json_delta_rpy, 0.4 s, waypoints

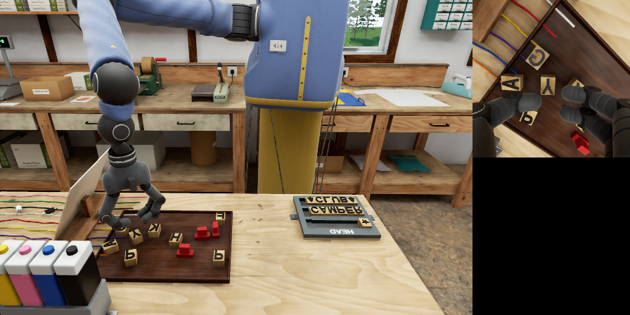R 841 -317 67, -1 0 -100, -78 63 1, 25, tips 0 -25 159, 15 23 160, -15 22 160. Base. Camera 1360 92 554, -87 -23 -44, -25 97 0

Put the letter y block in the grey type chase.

{"arm": {"position": {"x": 1.7, "y": -6.3, "z": -14.1}, "rotation": {"roll": -0.4, "pitch": -0.2, "yaw": 0.6}, "thumb": {"thumb_x": 0.0, "thumb_y": 0.7, "thumb_z": 0.1}, "index": {"index_x": 0.0, "index_y": -0.1, "index_z": -0.1}, "middle": {"middle_x": 0.0, "middle_y": -0.7, "middle_z": -0.1}}}
